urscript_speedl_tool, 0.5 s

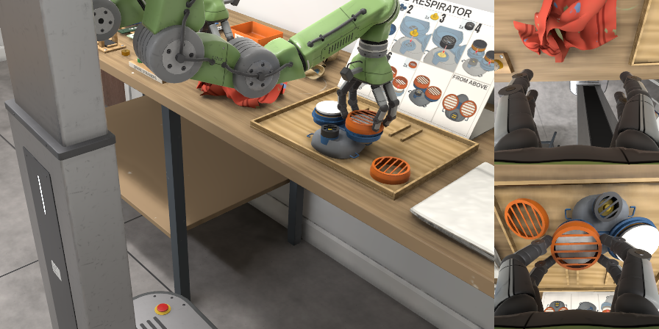R 267 622 1267, 0 100 0, -67 0 74, 69, tips 19 -43 147, 18 42 147, -18 41 147, -18 -43 147. L -89 569 1526, 0 100 0, 61 0 -79, 126, tips 18 74 147, 18 -74 147, -18 -74 147, -18 74 147. Base. Camera 716, 0 51 86, 100 0 0

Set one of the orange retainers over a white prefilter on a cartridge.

speedl(in_tool([0.001, 0.000, 0.005, 0.00, 0.00, 0.00]), a=5) # right
rq_move(100) # right
set_thumb([0.000, -0.024, 0.000]) # right
set_index([0.000, 0.034, 0.002]) # right
set_middle([0.000, 0.033, 0.002]) # right
set_ring([0.000, -0.038, 0.002]) # right
speedl(in_tool([0.000, 0.000, 0.000, 0.00, 0.00, 0.00]), a=5) # left
rq_move(0) # left
set_thumb([0.000, 0.000, 0.000]) # left
set_index([0.000, 0.000, 0.000]) # left
set_middle([0.000, 0.000, 0.000]) # left
set_ring([0.000, 0.000, 0.000]) # left
set_base([0.000, 0.000, 0.000])
